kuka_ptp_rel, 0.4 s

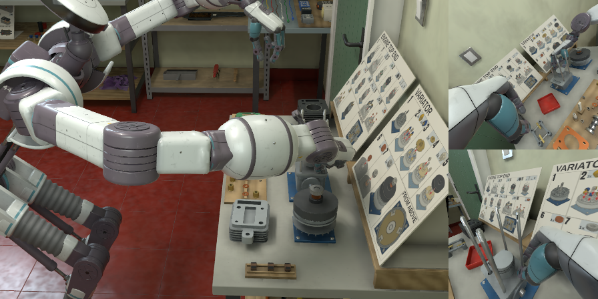R joints -41 132 68 81 136 -42 -2, 879 -182 92, -23 50 -83, 91 42 0, 1, tips 21 45 153, 23 80 154, 9 55 80. L joints 141 53 -78 113 83 -81 41, 722 156 287, 0 1 -100, -94 34 0, 8, tips 21 -38 153, 23 -78 155, 9 -54 93. Torso joints 274. Base. Camera 686 -1513 896, -5 87 -49, 100 5 -1

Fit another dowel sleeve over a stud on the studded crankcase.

R: PTP_REL {A1 0.52, A2 -0.15, A3 0.25, A4 -0.60, A5 0.28, A6 -1.07, A7 -0.18}
R: GRIP(8.7)
R: SET_thumb({thumb_x -0.1, thumb_y -5.2, thumb_z 0.0})
R: SET_index({index_x 0.3, index_y -0.9, index_z 0.1})
R: SET_middle({middle_x 0.0, middle_y -0.1, middle_z 7.3})
L: PTP_REL {A1 0.03, A2 0.03, A3 0.02, A4 0.06, A5 0.01, A6 -0.02, A7 0.03}
L: GRIP(8.5)
